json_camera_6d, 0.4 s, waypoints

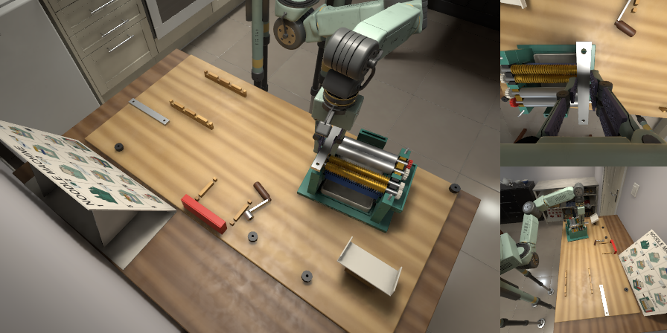R 177 -51 755, 4 56 83, -87 -39 30, 21. Base. Camera 795, -3 -55 -83
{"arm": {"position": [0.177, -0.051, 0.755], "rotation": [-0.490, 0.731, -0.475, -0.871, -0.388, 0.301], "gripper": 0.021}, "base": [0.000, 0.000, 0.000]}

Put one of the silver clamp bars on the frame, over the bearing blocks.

{"arm": {"position": [0.184, -0.057, 0.772], "rotation": [-0.486, 0.737, -0.469, -0.873, -0.389, 0.294], "gripper": 0.000}, "base": [0.000, 0.000, 0.000]}
